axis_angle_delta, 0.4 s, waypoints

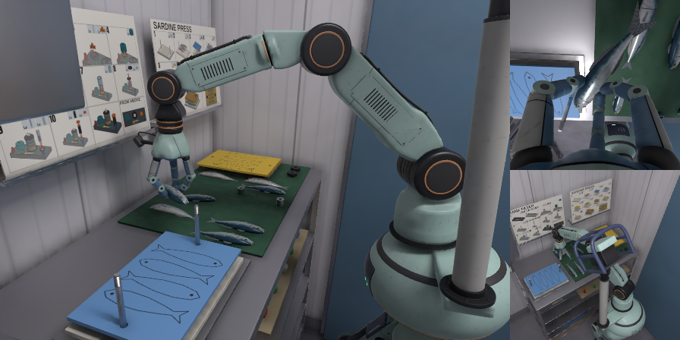R 562 191 1039, 0 1 -100, -45 -89 0, 20, tips 0 -25 146, 8 12 142, -6 13 141. Base. Camera 123 815 1381, 31 -88 -36, -94 -35 4

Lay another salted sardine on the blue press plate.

position: -6.3 12.4 -1.2; rotation: 0.00 0.01 -1.00 10.0; gripper: 0.5; thumb: 0.0 2.2 -1.0; index: -1.1 -1.3 -0.9; middle: 0.9 -1.4 -0.9
